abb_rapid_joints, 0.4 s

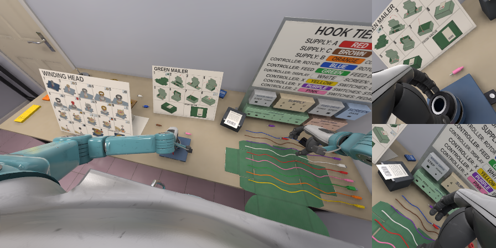R joints 72 82 -90 125 43 -51 60, 419 -353 222, 0 0 -100, 100 0 0, 57, tips 15 11 124, 24 83 125, 6 83 125. L joints 33 36 -73 115 2 -87 88, 383 148 80, 0 0 -100, -97 -25 0, 44, tips 15 -19 124, 24 -78 125, 7 -77 125. Torso joints 422. Base. Head 14 55. Camera 105 17 668, 56 14 -82, 24 -97 0
T_ROB_R: MoveAbsJ [72.1,82.0,-90.0,124.5,42.9,-51.1,59.9], vmax, fine, tool0;
T_ROB_R: g_MoveTo 57.4;
T_ROB_R: Set_thumb [14.5,10.9,124.2];
T_ROB_R: Set_index [23.9,83.3,125.1];
T_ROB_R: Set_middle [6.3,83.1,125.0];
T_ROB_L: MoveAbsJ [33.1,36.2,-73.3,115.4,2.0,-87.2,87.5], vmax, fine, tool0;
T_ROB_L: g_MoveTo 43.6;
T_ROB_L: Set_thumb [14.6,-18.7,124.4];
T_ROB_L: Set_index [23.6,-77.5,125.3];
T_ROB_L: Set_middle [6.6,-77.2,125.1];
Set_torso [421.7];
Set_base [0.0,0.0,0.0];
Set_head [14.0,54.8];

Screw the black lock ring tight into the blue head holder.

T_ROB_R: MoveAbsJ [72.2,82.1,-89.9,124.5,43.1,-51.1,59.7], vmax, fine, tool0;
T_ROB_R: g_MoveTo 57.7;
T_ROB_R: Set_thumb [14.7,10.6,124.2];
T_ROB_R: Set_index [23.9,84.0,125.5];
T_ROB_R: Set_middle [6.3,84.0,125.0];
T_ROB_L: MoveAbsJ [44.2,49.4,-83.6,115.4,16.5,-51.5,55.9], vmax, fine, tool0;
T_ROB_L: g_MoveTo 27.0;
T_ROB_L: Set_thumb [15.6,-32.7,122.4];
T_ROB_L: Set_index [23.6,-69.5,124.3];
T_ROB_L: Set_middle [6.6,-71.2,124.1];
Set_torso [420.8];
Set_base [0.0,0.2,0.0];
